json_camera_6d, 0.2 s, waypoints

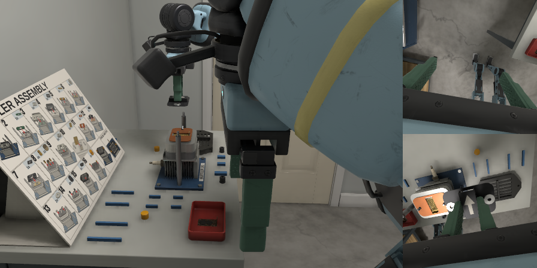R -65 -110 965, -1 92 39, 5 -39 92, 25. L 43 62 339, 0 92 39, 1 -39 92, 110. Base. Camera 471, 0 -92 -39
{"right": {"position": [-0.065, -0.110, 0.965], "rotation": [-0.999, -0.026, 0.038, 0.045, -0.390, 0.920], "gripper": 0.025}, "left": {"position": [0.043, 0.062, 0.339], "rotation": [-1.000, -0.003, 0.008, 0.008, -0.391, 0.920], "gripper": 0.110}, "base": [0.000, 0.000, 0.000]}

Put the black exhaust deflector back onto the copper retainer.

{"right": {"position": [-0.062, -0.106, 0.932], "rotation": [-0.999, -0.024, 0.039, 0.045, -0.388, 0.921], "gripper": 0.000}, "left": {"position": [0.043, 0.062, 0.339], "rotation": [-1.000, -0.003, 0.008, 0.008, -0.391, 0.920], "gripper": 0.110}, "base": [0.000, 0.000, -0.001]}
